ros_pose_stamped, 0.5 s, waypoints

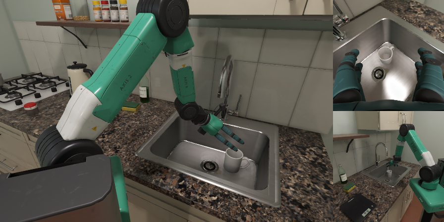R 217 -541 977, 2 -76 -65, -100 -2 -1, 126, tips 19 -74 147, 18 74 147, -18 74 147, -18 -75 147. Camera -315 -108 1433, 84 -27 -47, -31 -95 0
pose: {position: {x: 0.2168, y: -0.5412, z: 0.9769}, orientation: {x: 0.648, y: -0.636, z: 0.302, w: 0.291}}
gripper: {position: 0.1261}
thumb: {thumb_x: 0.0189, thumb_y: -0.0741, thumb_z: 0.1468}
index: {index_x: 0.0184, index_y: 0.0740, index_z: 0.1466}
middle: {middle_x: -0.0184, middle_y: 0.0745, middle_z: 0.1467}
ring: {ring_x: -0.0184, ring_y: -0.0745, ring_z: 0.1467}

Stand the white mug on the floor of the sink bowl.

finished: true
